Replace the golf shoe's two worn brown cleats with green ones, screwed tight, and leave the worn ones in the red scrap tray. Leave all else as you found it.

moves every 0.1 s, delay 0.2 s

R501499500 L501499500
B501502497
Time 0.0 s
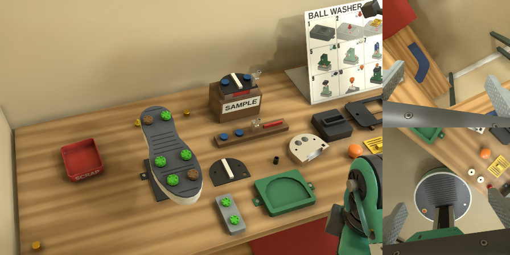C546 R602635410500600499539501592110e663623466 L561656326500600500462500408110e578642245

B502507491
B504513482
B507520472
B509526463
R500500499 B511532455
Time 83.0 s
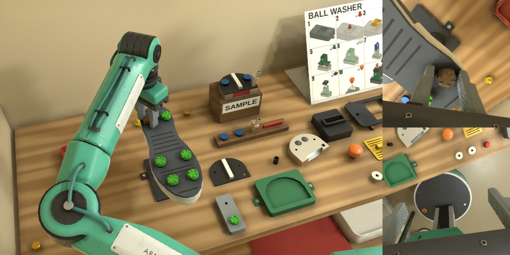C546 R617635424499600500599501513110e696622399 L472683432500600500428500570032e449652345

L501498499500552501500
L501499499501552501500e501501504
L501499499501552500500
L501499499500548500500
L501499499500531500500
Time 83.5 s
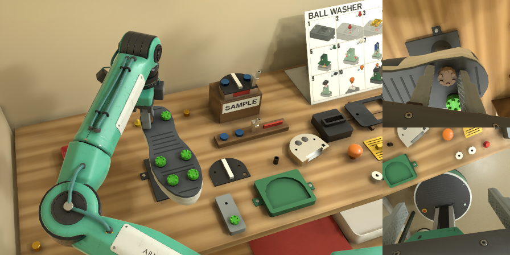C546 R617635424499600500599501513110e696622399 L472683432500600500517500598032e449653345

L501499499500512500468
L501499499
L501499499500495501500
L501499498500476500500e501496499
L501499498500458500500
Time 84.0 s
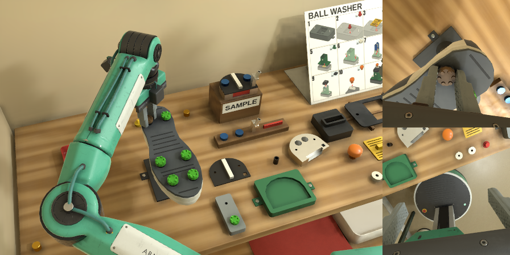C546 R617635424499600500599501513110e696622399 L472683432500600500552500585023e449654346

L501499498500449500500
L501499498500447500500e502495502
L501499498499447500500
L501499498499447500500
L501498498500447500500
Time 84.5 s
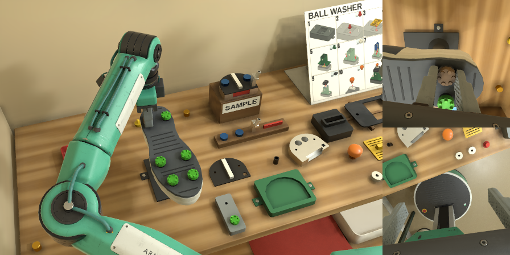C546 R617635424499600500599501513110e696622399 L472683432500600500474500597023e449653345

L501498497500447500500e502494501
L501498497499447500500
L501498497499447500500
L501498497500447500500e502496501
L501498497500448499500
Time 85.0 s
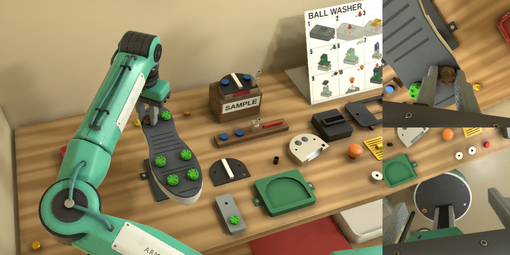C546 R617635424499600500599501513110e696622399 L472683433500600500405500532023e450651345

L501498497499448499500
L501498497499447500500e502495501
L502498497500447500500
L502498497500447499500
L502498497500447499500e502495501
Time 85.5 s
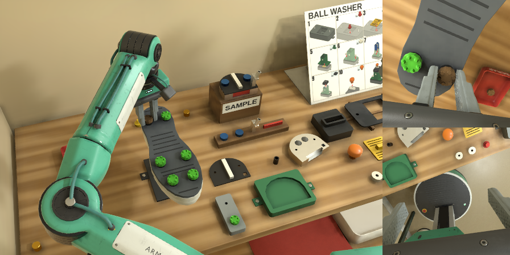C546 R617635424499600500599501513110e696622399 L472683433500600500420500439023e450649344

L502498497500447500500
L502498497500447499500
L502498498500447499500e502495500
L502498498500447500500
L502498498500447500500
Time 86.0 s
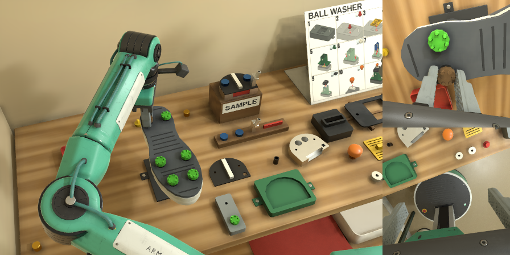C546 R617635424499600500599501513110e696622399 L472683432500600500506500400023e450647343

L502498498500448499500e503493501
L502498498500451499500
L502498498500469500500
L501498498500488500500
hold
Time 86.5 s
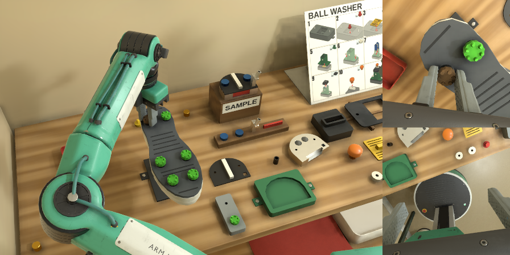C546 R617635424499600500599501513110e696622399 L472683432500600500583500444023e451644343

hold
L502498498500501500515
L502498498500506500509
L501499499500523500500
L501499500500541500500e500503503
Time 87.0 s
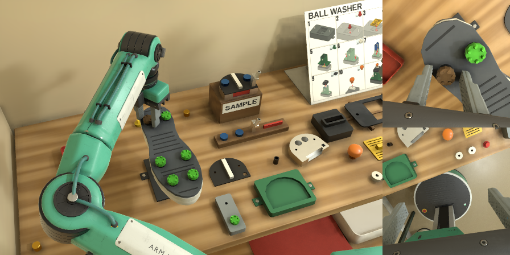C546 R617635423499600500599501513110e696622399 L472683432500600500584500446038e451644343

L501499500500550500500
L501498499500551500500
L501499498500551500500e500504503
L501499499500552500500
L502498499500552500500
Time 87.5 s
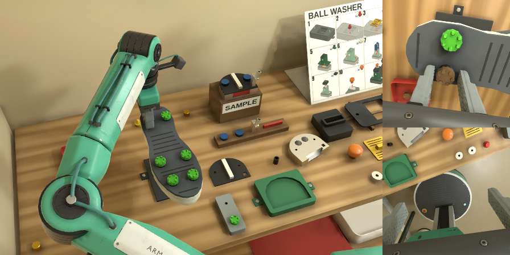C546 R617635424499600500599501513110e696622399 L472683432500600500521500402032e451646343

L501499499500551500500e500503502
L501499499500551500500
L501498499500552500500
L501499499500552500500e500503503
L501499499501552500500
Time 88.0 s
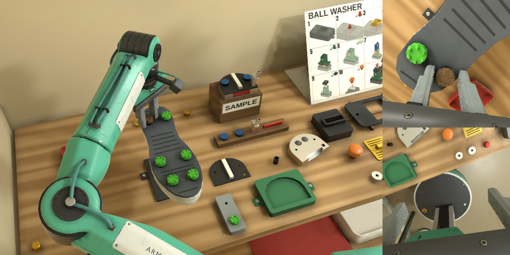C546 R617635423499600500599501513110e696623399 L472683432500600500431500428032e450648344

L501498499501552500500
L501499499500551501500e501502503
L501499499500551501500
L502498499500552500500
L501499499500552500500e501502503
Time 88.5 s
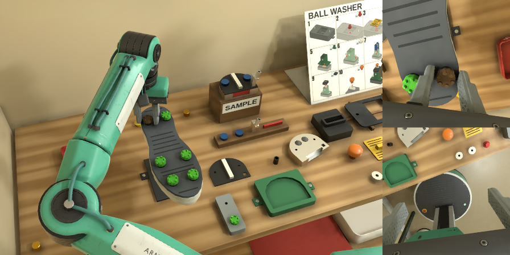C546 R617635424499600500599501513110e696622399 L472683432500600500401500517032e450650344

L501499499500551500500
L501498499501551500500
L501499499501552500500e500503503
L501499499500552501500
L502498499500551501500
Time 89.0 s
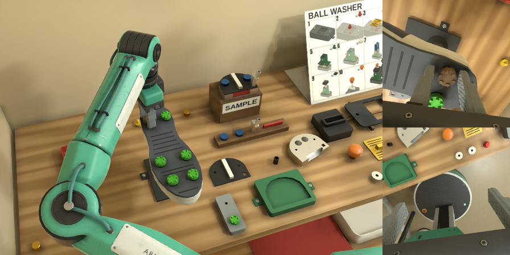C546 R617635424499600500599501513110e696623399 L472683432501600500459500591032e449652345

L502499499500551500500e501501503
L501499499500548500500
L501498499501531500500
L501499499501513500468
L501499499500502500500
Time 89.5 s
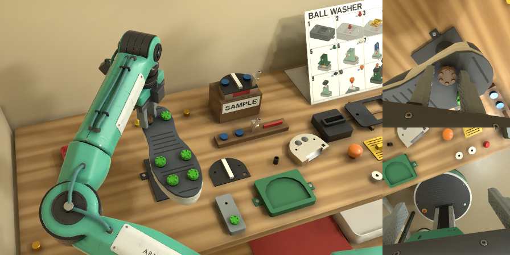C546 R617635423499600500599501513110e696623399 L472683432500600499547500588032e449653346

L501499499500495500500
L501499499500477500500
L501499498500458500500e502495502
L500499498500449500500
L500499498499448500500
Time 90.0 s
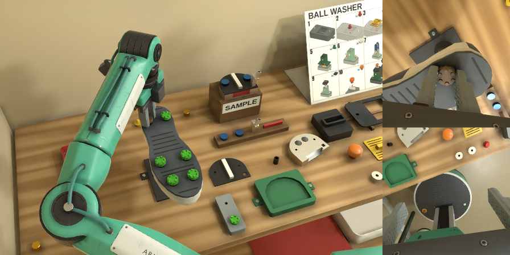C546 R617635424499600500599501513110e696623399 L472683432500600500531500595023e449654346

L500499498499448500500e502496502
L500499498500448500500
L500499498500448500500
L500499497499448500500e502496501
L501499497499448500500
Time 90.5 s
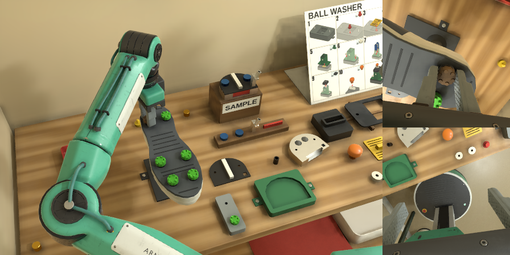C546 R617635424499600500599501513110e696622399 L472683433500600501439499579023e449652345

L501499497499448499500
L501499497500448499500e501496500
L501499497500448500500
L501499497499448500500
L501498497499448499500e502496501
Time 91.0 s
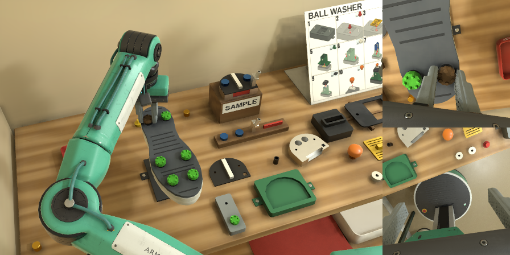C546 R617635424499600500599501513110e696622399 L472683433500600501400500494023e450650344

L502498497500448499500
L502498497500448499500
L502497497500448499500e502495500
L502497497500448499500
L502497497500448500500
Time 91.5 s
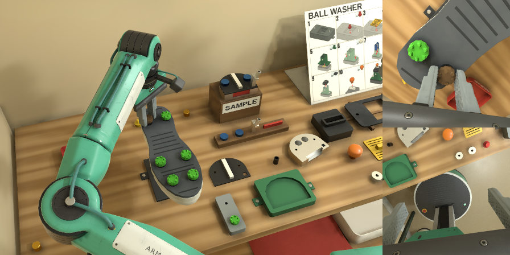C546 R617635424499600500599501513110e696622399 L472683433500600500448500414023e450649344

L502496497500448500500e502494500
L502496498500448500500e503492500
L502496498501451500500e502494499
L502498499500469500500
hold
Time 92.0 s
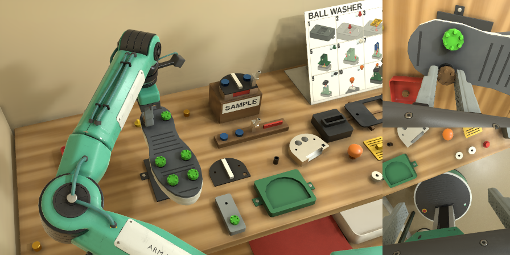C546 R617635423499600500599501513110e696622399 L472682432500600500541500409023e451645343

L501499500500499500500
hold
L501497498
L501493498500497500500
L500488499500494500500
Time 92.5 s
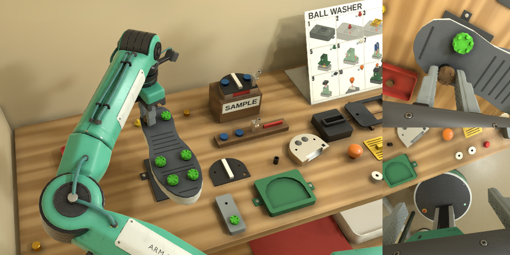C546 R617635424499600500599501513110e696622399 L472682432500600500557500418023e451645343

L495481500500491500500
L487478500500489500500
L473482499500488500500
L460489499500487501500e500499497
L453495500500487501500e500500499
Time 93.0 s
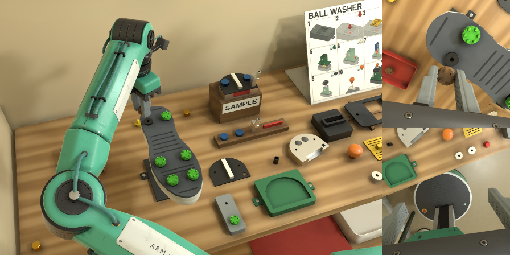C546 R617635424499600500599501513110e696622399 L468674432500600500569500427023e452643343

L451499500501488501500e499503501
L451506500501488500500e499505502
L453513499500487501500
L460525500500487501500
L468535500500488501500
